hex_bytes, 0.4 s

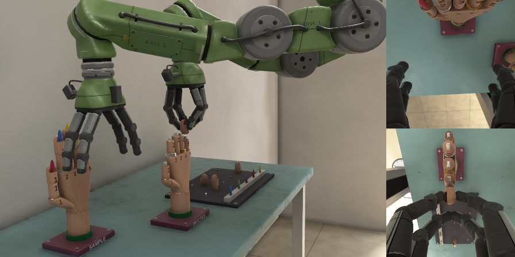R -18 156 1021, 2 100 0, -88 2 47, 12, tips 19 -15 146, 18 13 146, -18 5 145, -18 -4 145. L -175 178 782, 1 100 0, 54 0 84, 126, tips 18 74 147, 18 -74 147, -18 -74 147, -18 74 147. Base. Camera 1185, -1 16 99, 100 3 0

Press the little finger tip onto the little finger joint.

7F28018C5800800800FFF8008008008008008008008008008008008007FB8027FD800800800000800800800800800800800800800800800800800800800
